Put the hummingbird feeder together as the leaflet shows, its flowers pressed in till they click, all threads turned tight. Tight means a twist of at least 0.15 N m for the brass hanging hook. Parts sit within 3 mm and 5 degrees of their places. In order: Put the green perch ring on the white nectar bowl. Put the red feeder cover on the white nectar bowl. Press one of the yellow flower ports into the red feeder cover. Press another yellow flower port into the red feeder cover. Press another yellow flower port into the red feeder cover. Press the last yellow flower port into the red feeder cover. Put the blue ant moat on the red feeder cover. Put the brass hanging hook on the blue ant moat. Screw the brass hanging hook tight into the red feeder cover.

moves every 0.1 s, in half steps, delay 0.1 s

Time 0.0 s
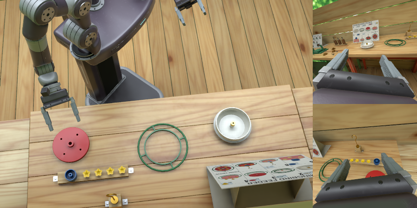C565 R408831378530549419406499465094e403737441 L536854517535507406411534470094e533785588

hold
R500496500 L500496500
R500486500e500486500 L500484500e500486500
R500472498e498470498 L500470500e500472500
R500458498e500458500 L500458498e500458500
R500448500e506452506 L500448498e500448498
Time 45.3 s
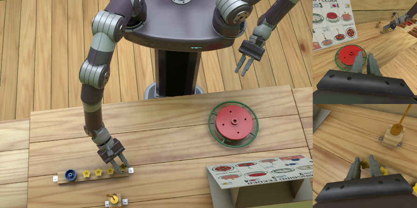C565 R461885351546572448425500434029e444779407 L578844440452544424416501553018e628754494

R601470536500484500500
R603476536500484498500
R605482536500484498500
R605486538500484498500
R603490540500484498500
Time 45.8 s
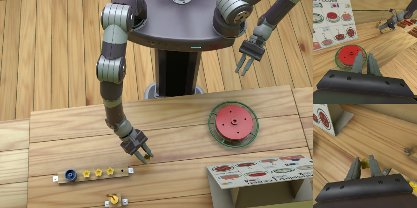C565 R488878360552572454434499425029e460770405 L578844440452544424416501553018e628754494

R605494538500482498500
R605498538500484500500
R603498538500484500500
R603498538500484498500
R603498538500484498500
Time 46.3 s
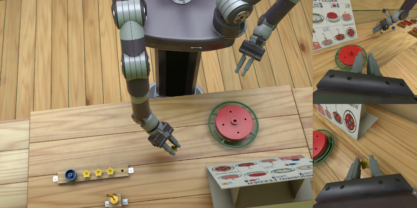C565 R516877369558572462446499416029e480768407 L578844440452544424415501553018e628754494

R603500540500484500500
R601500538500484500500
R603500538500486498500
R603500538500486498500
R603502536500484498500
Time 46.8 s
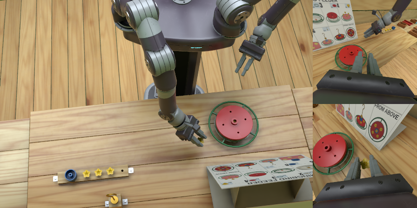C565 R544877378562572471458499409029e500769413 L578844441452544424415501553018e628754495

R601504536500484500500
R601504536500484500500
R599506536500486498500
R593508533500486498500
R575506527500488498500
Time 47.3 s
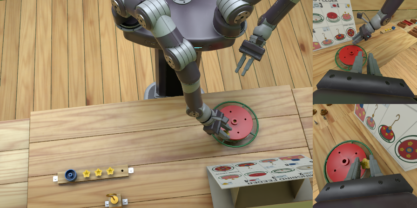C565 R572879388566572480471500404029e516773421 L578844441452544424415501553018e628754495

R553502518500492500500
R526500509
R506498502
hold
hold
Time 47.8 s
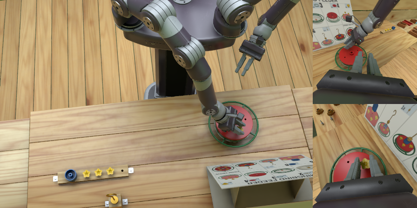C565 R585880392567572484477500403029e522777425 L578844441452544424416501553018e628754495

hold
hold
hold
R496500498
hold
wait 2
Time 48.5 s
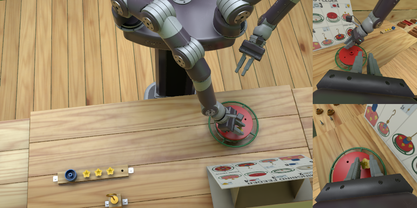C565 R584880391567572484476500403029e522777424 L578844441452544424416501553018e628754495

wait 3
R498500500
R500504500500500498500
R502508498
R500510498
R498510500
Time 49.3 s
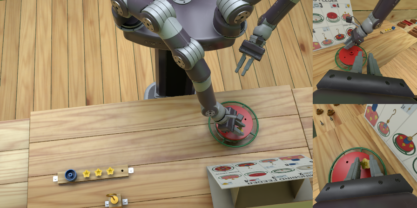C565 R585881391568572484477500403029e522779424 L578844441452544424416501553018e628754495

R498510500
R498510502
R496516502
R500500500500500500500
R498500500
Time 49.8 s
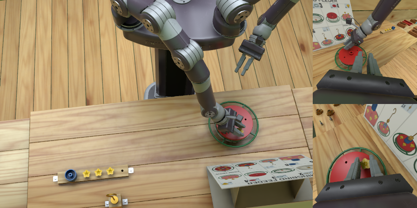C565 R585882391569571483477500403029e521781424 L578844441452544424416501553018e628754495

hold
hold
hold
hold
R494492506502498502500
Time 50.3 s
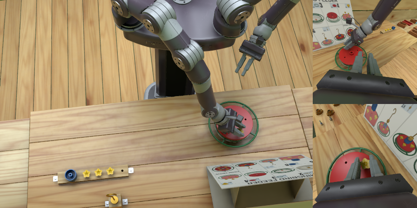C565 R585882391568571483477500403029e521781424 L578844441452544424416501553018e628754495

R496486506504498502500
R498486502
hold
hold
hold
